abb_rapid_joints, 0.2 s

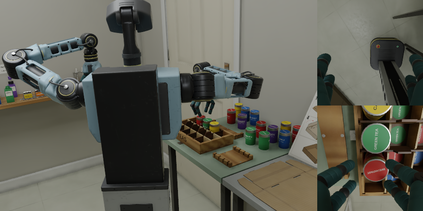R joints 69 55 -68 97 -101 96 100, 494 -272 108, 0 1 -100, -50 87 1, 44, tips 18 -30 131, 19 30 131, -19 30 131, -19 -31 131. L joints 140 64 -111 125 -59 98 -30, 346 223 293, 0 0 -100, 0 -100 0, 112, tips 19 66 131, 19 -66 131, -19 -66 131, -19 66 131. Torso joints 666. Base. Camera -1002 -151 649, 95 6 -31, 5 -100 -7
T_ROB_R: MoveAbsJ [69.3,54.9,-67.8,97.4,-100.7,96.3,99.5], vmax, fine, tool0;
T_ROB_R: g_MoveTo 44.1;
T_ROB_R: Set_thumb [18.2,-30.0,131.0];
T_ROB_R: Set_index [18.6,30.3,131.4];
T_ROB_R: Set_middle [-18.6,30.2,131.4];
T_ROB_R: Set_ring [-18.6,-30.5,131.4];
T_ROB_L: MoveAbsJ [139.6,63.5,-110.9,125.5,-59.0,97.6,-30.0], vmax, fine, tool0;
T_ROB_L: g_MoveTo 111.7;
T_ROB_L: Set_thumb [18.6,66.1,131.0];
T_ROB_L: Set_index [18.6,-66.1,131.0];
T_ROB_L: Set_middle [-18.6,-66.1,131.0];
T_ROB_L: Set_ring [-18.6,66.1,131.0];
Set_torso [666.3];
Set_base [0.0,0.0,0.0];

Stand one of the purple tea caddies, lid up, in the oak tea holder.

T_ROB_R: MoveAbsJ [69.3,59.8,-66.5,92.1,-99.6,95.8,89.7], vmax, fine, tool0;
T_ROB_R: Set_thumb [18.6,-30.6,130.5];
T_ROB_R: Set_index [18.6,30.2,131.5];
T_ROB_R: Set_middle [-18.6,30.2,130.9];
T_ROB_R: Set_ring [-18.6,-30.4,131.4];
T_ROB_L: MoveAbsJ [139.6,63.5,-110.9,125.4,-58.9,97.6,-29.9], vmax, fine, tool0;
Set_base [0.1,0.1,0.0];
